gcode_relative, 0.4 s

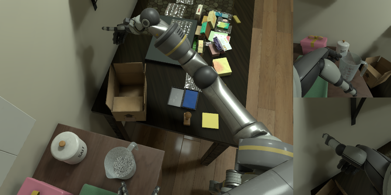R 855 -520 306, 44 56 -70, 67 -72 -15, 0, tips 87 46 60, 17 38 100, 4 39 99, -9 39 97, -22 42 88. L 586 1 342, 19 -77 -61, -98 -19 -7, 81, tips 13 10 103, 18 -89 104, 3 -90 105, -11 -90 102, -24 -88 86. Camera 511 28 999, 18 -42 -89, -96 -27 -7

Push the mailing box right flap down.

T1 G91 G1 X10.1 Y-4.2 Z-3.3 A1.4 B1.2 C1.0 S0.2
